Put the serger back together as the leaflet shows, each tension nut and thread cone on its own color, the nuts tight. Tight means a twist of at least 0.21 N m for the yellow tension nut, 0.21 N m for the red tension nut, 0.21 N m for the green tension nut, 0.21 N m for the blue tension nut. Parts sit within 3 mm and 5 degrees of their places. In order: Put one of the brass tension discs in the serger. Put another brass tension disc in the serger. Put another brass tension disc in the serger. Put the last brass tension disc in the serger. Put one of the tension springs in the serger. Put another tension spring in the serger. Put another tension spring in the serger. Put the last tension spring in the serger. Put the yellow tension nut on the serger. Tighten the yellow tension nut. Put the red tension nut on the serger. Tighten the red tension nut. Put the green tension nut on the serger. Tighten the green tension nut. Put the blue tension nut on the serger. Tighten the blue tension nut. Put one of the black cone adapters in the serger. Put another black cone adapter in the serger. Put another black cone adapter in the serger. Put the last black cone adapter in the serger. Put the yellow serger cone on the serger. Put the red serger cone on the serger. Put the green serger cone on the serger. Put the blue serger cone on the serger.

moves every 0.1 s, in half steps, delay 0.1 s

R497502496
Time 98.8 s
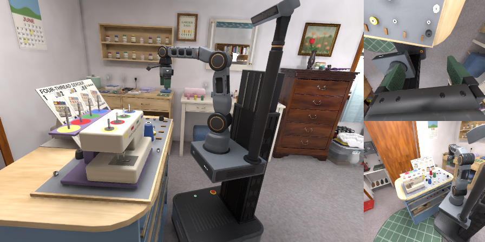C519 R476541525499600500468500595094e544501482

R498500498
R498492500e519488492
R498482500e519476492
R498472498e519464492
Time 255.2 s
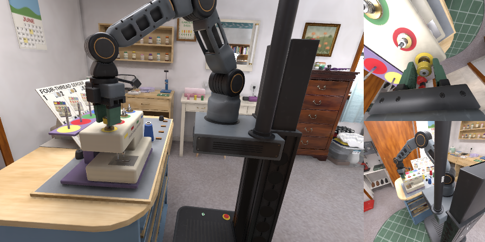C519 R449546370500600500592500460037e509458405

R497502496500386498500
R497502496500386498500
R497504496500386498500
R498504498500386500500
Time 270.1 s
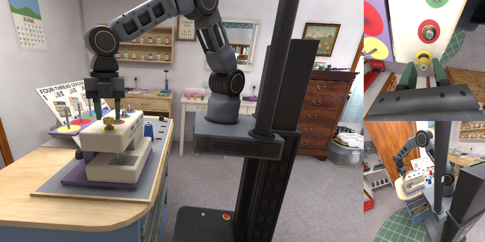C519 R449541370499600500595500532038e511457407

R484486576500488498500
R482494597500478498500
R479498606502468500500
R478500610502460500500
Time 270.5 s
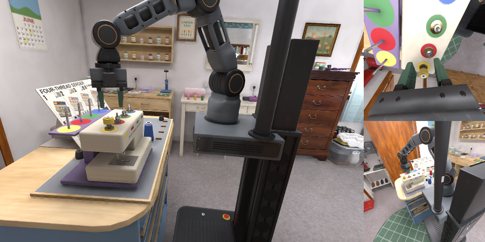C519 R446537389500600499590500543044e514452417

R478504612500456500500
R478508612500454500500
R480512610502456500500
R480514610502456500500
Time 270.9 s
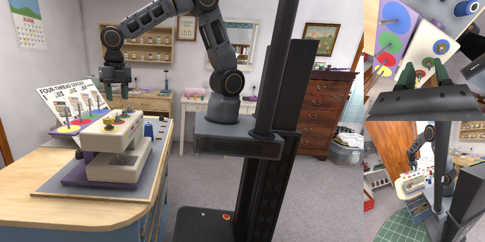C519 R443537410500600499575501566044e514451423

R480520610502454500500
R480526610500454500500
R480530608500456500500
R480532610502456502500
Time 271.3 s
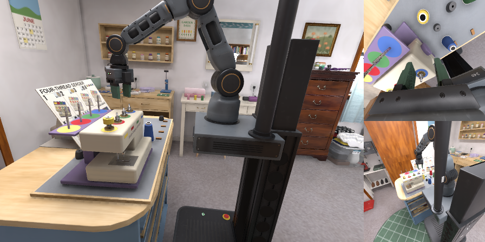C519 R439541433500600499549501587044e512452431

R480536608502454502500
R481540605502454500500
R481546603502456500500
R481550603500456500500
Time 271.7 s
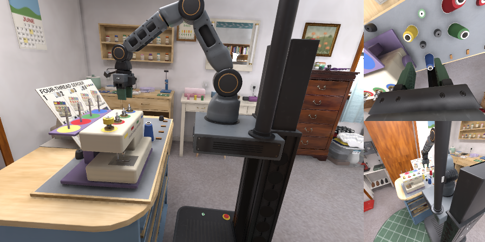C519 R435548456500600499519501598044e506455439

R481552601500454500500
R482554599502454502500
R482558597502456502500
R481560595502456500500
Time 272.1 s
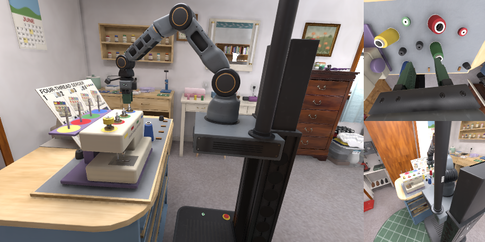C519 R431559481500600499482501598044e496465452

R481564595500456500500
R483568593500458500500
R486572588502462502500
R488578576502472502500
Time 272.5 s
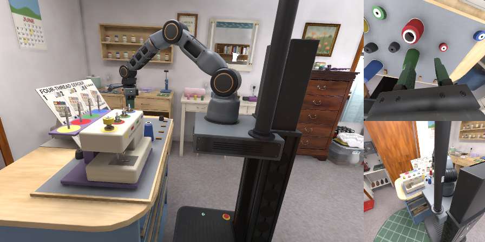C519 R427572501501600499452501588044e489479464

R489582559500482502500
R494576534500490500500
R498562513
R498542500
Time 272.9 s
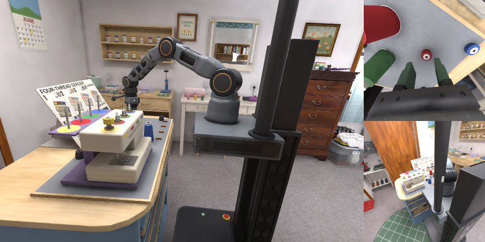C519 R426587512501600499442501581044e485492470

R499524496
R501512496
hold
R499502496
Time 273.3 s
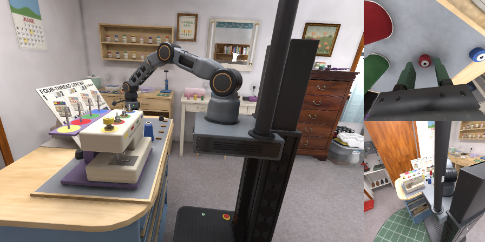C519 R425592512500600499442501582044e484494471

R499502496
hold
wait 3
R504500497
hold
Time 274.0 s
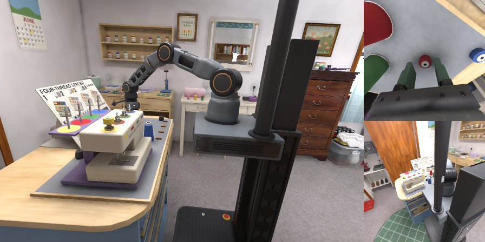C519 R425592512500600499442501582044e484494471

R504502497
hold
hold
R497512496
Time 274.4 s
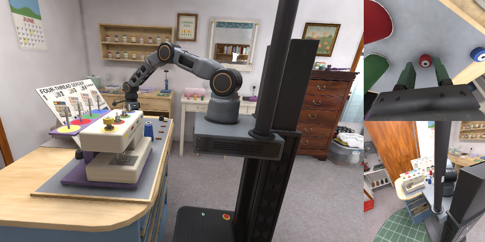C519 R426592512500600499442501582044e485494471

R495524497
R497530496502500500500
R502528498
R502520498
